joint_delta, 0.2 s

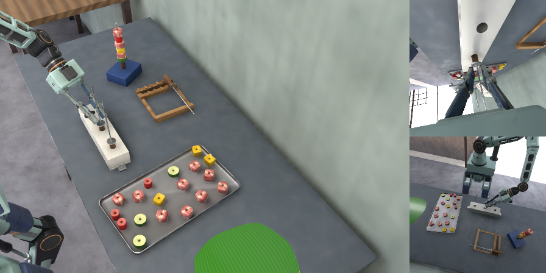R joints -81 59 -42 106 -12 52 126, 419 157 108, 28 -73 -63, 93 36 0, 22. Torso joints 376. Base. Camera 212 -843 1042, 36 58 -73, 86 -52 1

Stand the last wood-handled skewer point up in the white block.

R500500500499500501500504 B500500500
